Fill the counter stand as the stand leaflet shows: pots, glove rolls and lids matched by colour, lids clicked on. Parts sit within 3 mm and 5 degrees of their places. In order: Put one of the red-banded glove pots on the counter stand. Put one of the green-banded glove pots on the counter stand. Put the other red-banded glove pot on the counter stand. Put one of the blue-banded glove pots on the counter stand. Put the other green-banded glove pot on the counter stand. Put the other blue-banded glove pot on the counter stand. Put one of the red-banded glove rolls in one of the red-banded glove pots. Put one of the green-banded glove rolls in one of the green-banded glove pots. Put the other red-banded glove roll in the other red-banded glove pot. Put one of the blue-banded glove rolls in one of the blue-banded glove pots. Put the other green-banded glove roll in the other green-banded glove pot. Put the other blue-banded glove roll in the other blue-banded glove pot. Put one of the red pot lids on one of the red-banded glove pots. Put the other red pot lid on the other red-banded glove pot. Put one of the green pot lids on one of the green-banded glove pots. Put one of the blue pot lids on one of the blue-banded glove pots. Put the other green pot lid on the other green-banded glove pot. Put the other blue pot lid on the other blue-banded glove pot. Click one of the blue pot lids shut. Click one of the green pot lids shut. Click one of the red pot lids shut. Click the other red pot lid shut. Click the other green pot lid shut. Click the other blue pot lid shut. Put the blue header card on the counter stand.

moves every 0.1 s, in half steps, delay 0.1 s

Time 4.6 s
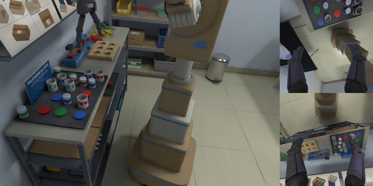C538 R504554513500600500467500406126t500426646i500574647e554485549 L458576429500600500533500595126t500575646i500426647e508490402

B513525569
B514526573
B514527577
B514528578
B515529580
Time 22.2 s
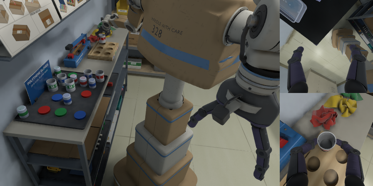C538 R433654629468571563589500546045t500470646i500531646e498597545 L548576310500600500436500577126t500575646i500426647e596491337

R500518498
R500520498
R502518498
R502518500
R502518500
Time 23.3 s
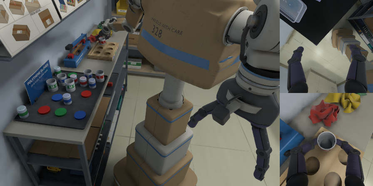C538 R433661629468571563589500546046t500469646i500532647e494597544 L548576309500600500436500577126t500575646i500426647e596491337

Rt500505499i500492499
Rt500499500i500501500
Rt500497500i500503500
Rt500495500i500505500
Rt500494500i500505500
Ri500503500
Rt500498500
hold
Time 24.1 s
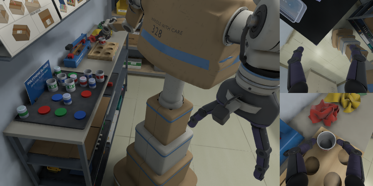C538 R433661629468571563589500546058t500462646i500537647e494597544 L548576310500600500436500577126t500575646i500426647e596491337

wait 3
R500478494t500499500i500501500
R499460486500498500500
R494452462498492500500e540510494
R487452437498488500500i500501500e547518486
R484464417498484500500e543526474
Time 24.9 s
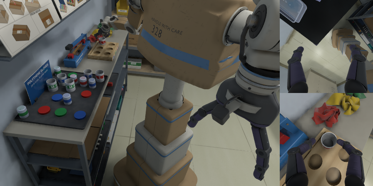C538 R431653623465571561587500549060t500461646i500538647e503600542 L548576310500600500436500577126t500575646i500426647e596491337

R483478401498482500500e540530466
R486488393498480500500e538528462
R488496395498480500500
R488500393498478498500
R490502391498476498500
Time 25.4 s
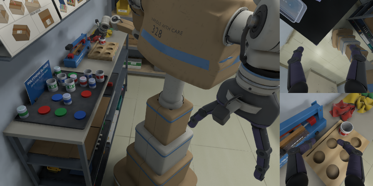C538 R427649598457572555578500562060t500461646i500538647e511606534 L548576309500600500436500577126t500575646i500426647e596491338

R490502391498474500500e530516468
R488502393498474500500e526510471
R486502393496472498500e519510473
R482502395496470500500e513508477
R478504395498468500500e507508482
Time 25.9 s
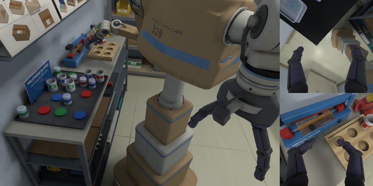C538 R423650568447573542562499579060t500461646i500538647e518610526 L548576309500600500436500577126t500575646i500426647e596490337

R473504396498466498500e499508486
R467502398498464498500e487508489
R463502402498464500500e478508493
R459502404498464500500e470510496
R457500404498464498500e458508496
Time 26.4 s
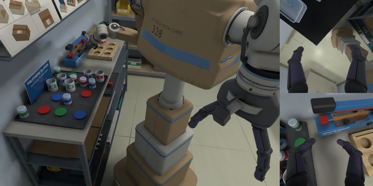C538 R414651537437574521531499595060t500461646i500538647e515613522 L548576309500600500436500577126t500575646i500426647e596491338

R455502405498466498500e452508495
R453502405498464498500e446506495
R453502407498464498500e440506493
R453500407498466498500e437506489
R453500409498468498500e435504485
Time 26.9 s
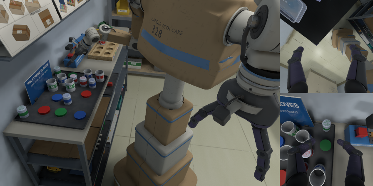C538 R400652509435576499498499600060t500461646i500538647e500614520 L548576309500600500436500577126t500575646i500426647e596491337

R455500407498470500500e435500481
R459502406498470500500
R461504408498470498500
R470506424500476498500
R481510443500482500500
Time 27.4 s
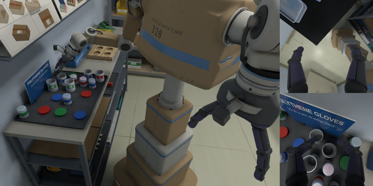C538 R389653485438577482472500596060t500461646i500538647e486614514 L548576309500600500436500577126t500575646i500426647e596491338

R492510468498490500500
R499506490
R502504498
hold
hold
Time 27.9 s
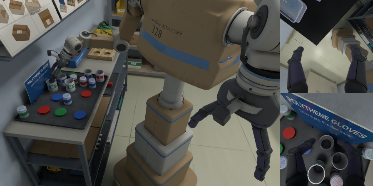C538 R386656477441577477464501593060t500461646i500538647e482614512 L548576309500600500436500577126t500575646i500426647e597490338

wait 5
R502498502
hold
R502496502
hold
hold
hold
R500518502
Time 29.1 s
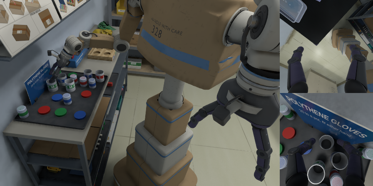C538 R386656477441577477464501593060t500461646i500538647e482614512 L548576309500600500436500577126t500575646i500426647e597490338

R500536502
R500534502
R502524502t500505500i500495500
R504514502
Rt500505500i500495500
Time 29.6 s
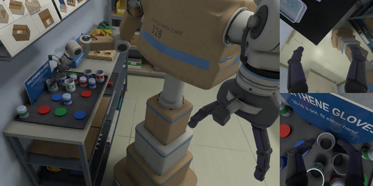C538 R385663477441577477464501593059t500462646i500538647e483614512 L548576309500600500436500577126t500575646i500426647e597490338

R502498500t500505500i500495500
Rt500505500i500495500
Rt500501500i500499500
Rt500507498i500488497
Rt500515496i500477494
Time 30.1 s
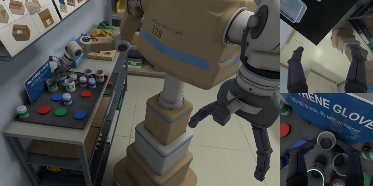C538 R386664477441577477464501593049t500467646i500533647e483614512 L548576309500600500436500577126t500575646i500426647e597490338

Rt500521494i500470490
Rt500520494
Rt500521494i500470490
hold
R508484500
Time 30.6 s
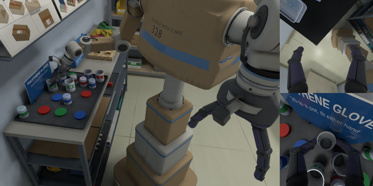C538 R386664477441577477464501593045t500469646i500531646e483614512 L548576309500600500436500577126t500575646i500426647e597490338

R516468501e506500508
R526446501
R536430506
R545418514500504500500
R550418531500510500500e499502490
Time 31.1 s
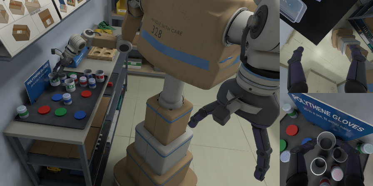C538 R392651478440577477465501594045t500469646i500531646e486615513 L548576309500600500436500577126t500575646i500426647e597491338

R549444559500518498500e501496510
R546468585500526498500e514492533
R541490594500530498500
R539504600500534498500
R537508600500536498500
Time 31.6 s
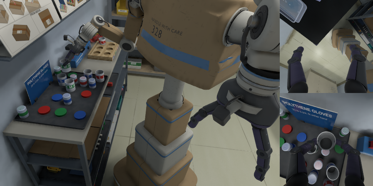C538 R404641498436576491486501599045t500469646i500531646e492615517 L548576309500600500436500577126t500575646i500426647e597491338

R537508598500536498500
R537506600502536500500
R537506598502536500500
R537506602500538500500
R537506600500538500500
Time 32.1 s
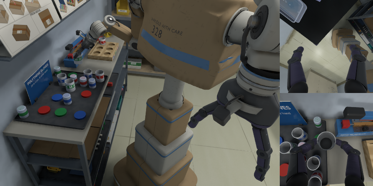C538 R414644526437577512520501598045t500469646i500531646e507614520 L548576309500600500436500577126t500575646i500426647e596491338

R537506602502538500500
R537506600502538500500
R537504600502536500500
R537504600502536500500
R535504602502534500500e508498496
